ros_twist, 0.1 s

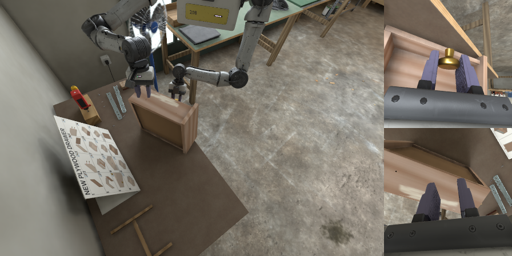R 551 -181 1153, 25 6 -97, 23 -97 0, 30. L 338 -102 886, 50 -1 -87, 1 100 0, 29. Base. Camera 1018 81 1700, -53 -6 -85, -18 98 5

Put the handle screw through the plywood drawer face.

right_twist: {linear: {x: -0.062, y: -0.210, z: -0.096}, angular: {x: 0.05, y: 0.09, z: -0.58}}
right_gripper: {position: 0.030}
left_twist: {linear: {x: 0.000, y: 0.000, z: 0.000}, angular: {x: 0.00, y: 0.00, z: 0.00}}
left_gripper: {position: 0.000}
cmd_vel: {linear: {x: 0.000, y: 0.000}, angular: {z: 0.00}}
